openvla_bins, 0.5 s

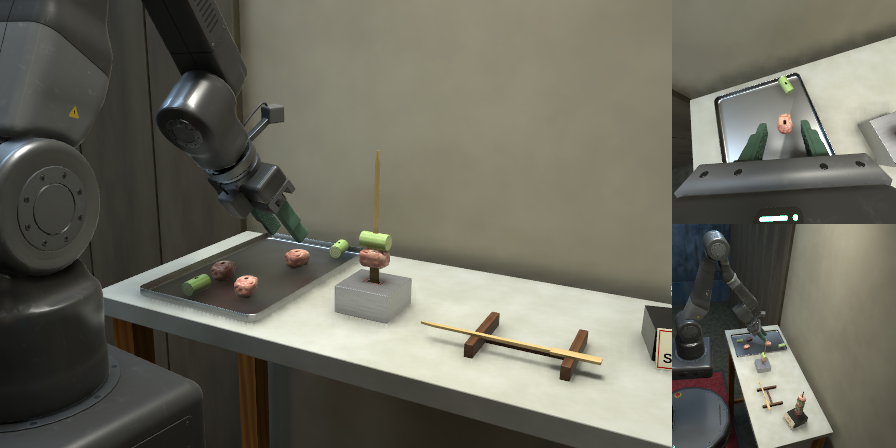R -73 6 961, 43 63 65, 72 19 -67, 47. Camera 332, 0 -96 -27

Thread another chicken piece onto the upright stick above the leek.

135 140 140 128 137 131 102
